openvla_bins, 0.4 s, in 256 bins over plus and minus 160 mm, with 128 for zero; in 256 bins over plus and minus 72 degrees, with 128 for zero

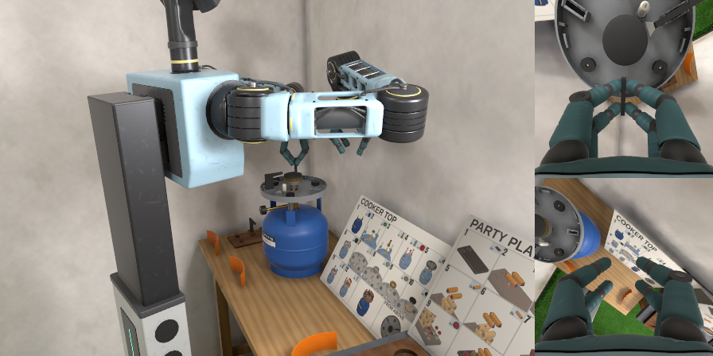R 229 -85 1210, 19 83 52, 86 11 -49, 32, tips 19 -24 131, 19 24 131, -19 24 131, -19 -24 131. L 91 -60 1504, 6 95 30, -99 1 16, 0, tips 19 8 130, 19 -8 131, -19 -9 130, -19 7 131. Base. Camera 1466, -5 -95 -31

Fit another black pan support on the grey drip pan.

128 128 128 128 128 128 71 128 128 128 128 128 128 128 128 128 128 128 128 129 137 131 128 128 128 0 128 128 128 128 128 128 128 128 128 128 128 128 128 128 128
